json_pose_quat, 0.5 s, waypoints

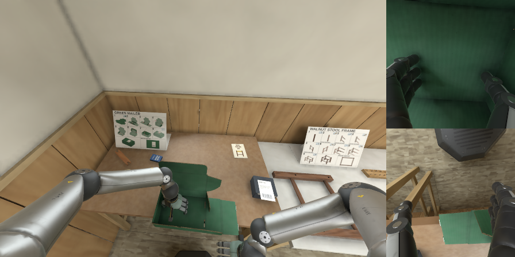R 202 -190 835, 10 0 -99, 9 100 1, 126, tips 0 -76 145, 23 74 147, 0 74 147, -23 74 147. L 399 102 799, 0 -1 -100, 10 99 -1, 101, tips 0 61 145, 23 -58 146, 0 -58 146, -23 -57 147. Base. Head 0 43. Camera 134 -1 1661, 73 0 -68, 0 -100 0
{"right": {"position": [0.202, -0.190, 0.835], "rotation": [0.050, 0.047, 0.998, 0.002], "gripper": 0.126, "thumb": [0.000, -0.076, 0.145], "index": [0.023, 0.074, 0.147], "middle": [0.000, 0.074, 0.147], "ring": [-0.023, 0.074, 0.147]}, "left": {"position": [0.399, 0.102, 0.799], "rotation": [0.001, 0.052, 0.999, -0.005], "gripper": 0.101, "thumb": [0.000, 0.061, 0.145], "index": [0.023, -0.058, 0.146], "middle": [0.000, -0.058, 0.146], "ring": [-0.023, -0.057, 0.147]}, "base": [0.000, 0.000, 0.000], "head": [0.002, 0.749]}

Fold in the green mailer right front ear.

{"right": {"position": [0.232, -0.190, 0.820], "thumb": [0.000, -0.075, 0.145], "middle": [0.000, 0.073, 0.147], "ring": [-0.023, 0.073, 0.147]}, "left": {"position": [0.399, 0.102, 0.791], "rotation": [0.000, 0.052, 0.999, -0.001], "gripper": 0.100, "thumb": [0.000, 0.058, 0.145], "index": [0.023, -0.058, 0.147], "middle": [0.000, -0.058, 0.147], "ring": [-0.023, -0.059, 0.146]}}
